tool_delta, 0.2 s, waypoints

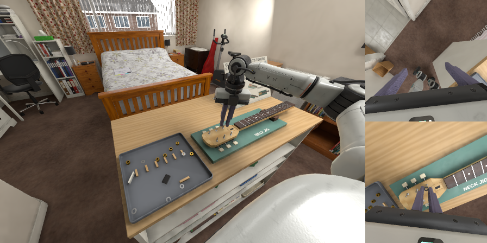R 198 379 466, 0 100 0, 99 0 -12, 15. L -470 265 51, 0 100 0, 17 0 99, 128. Base. Camera 467, 0 62 78, 100 0 0

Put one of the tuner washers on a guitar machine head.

R504501515500501500498 L500500500500500501500 B500500500
